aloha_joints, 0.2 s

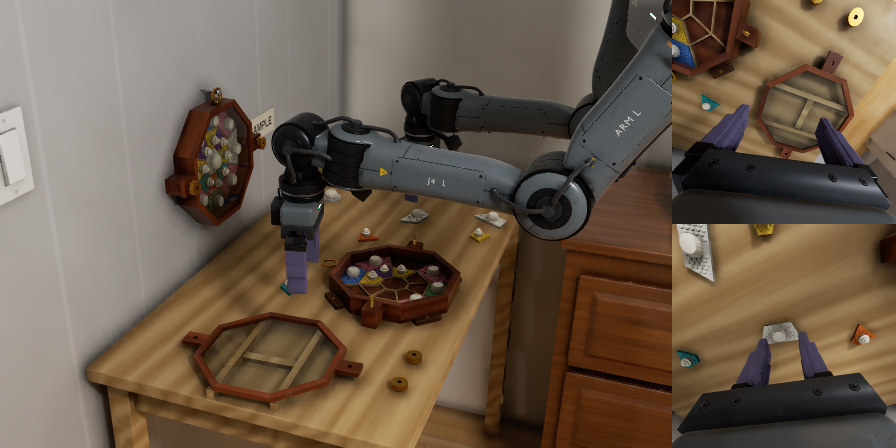R joints 2 3 16 92 31 -95 -20, 408 -406 67, 0 0 -100, 45 89 0, 40. L joints 24 -6 -13 74 0 -99 15, 556 109 138, 0 0 -100, 0 100 0, 94. Torso joints 633. Base. Camera 341 1192 719, 14 -90 -42, -99 -15 0
[0.425, -0.109, -0.235, 1.288, -0.003, -1.726, 0.261, 1.00, 0.033, 0.052, 0.276, 1.600, 0.533, -1.660, -0.347, 0.43, 0.633, 0.000, 0.000, 0.000]

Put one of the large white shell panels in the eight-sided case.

[0.425, -0.109, -0.235, 1.288, -0.003, -1.726, 0.261, 1.00, 0.049, 0.044, 0.315, 1.563, 0.522, -1.634, -0.366, 0.43, 0.633, 0.000, 0.000, 0.000]
